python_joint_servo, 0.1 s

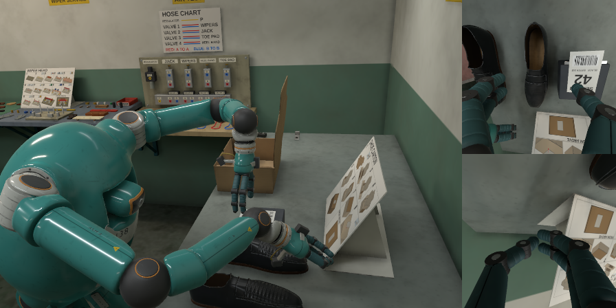R joints 83 36 -63 84 34 -50 -38, 692 6 104, 72 34 -61, -41 91 2, 0, tips 0 -8 144, 12 6 146, -12 6 145. L joints 96 63 -61 110 99 -90 -27, 457 134 189, -1 -13 -99, 9 99 -13, 100, tips 0 59 146, 12 -58 146, -12 -58 147. Torso joints 437. Base. Camera 667 -841 735, -23 90 -37, 97 22 -6
right.servo_j([1.448, 0.635, -1.099, 1.459, 0.588, -0.872, -0.658])
right.gripper.move(0.000)
right.move_thumb(0.000, -0.008, 0.144)
right.move_index(0.012, 0.006, 0.146)
right.move_middle(-0.012, 0.006, 0.145)
left.servo_j([1.677, 1.102, -1.058, 1.915, 1.725, -1.576, -0.466])
left.gripper.move(0.100)
left.move_thumb(0.000, 0.059, 0.146)
left.move_index(0.012, -0.058, 0.146)
left.move_middle(-0.012, -0.058, 0.147)
torso.move(0.437)
base.move(0.000, 0.000, 0.000)

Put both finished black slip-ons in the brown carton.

right.servo_j([1.496, 0.753, -1.076, 1.636, 0.806, -1.092, -0.617])
right.gripper.move(0.016)
right.move_thumb(0.000, -0.020, 0.145)
right.move_index(0.012, 0.019, 0.147)
right.move_middle(-0.012, 0.019, 0.146)
left.servo_j([1.676, 1.102, -1.059, 1.914, 1.724, -1.576, -0.467])
left.gripper.move(0.101)
left.move_middle(-0.012, -0.057, 0.146)
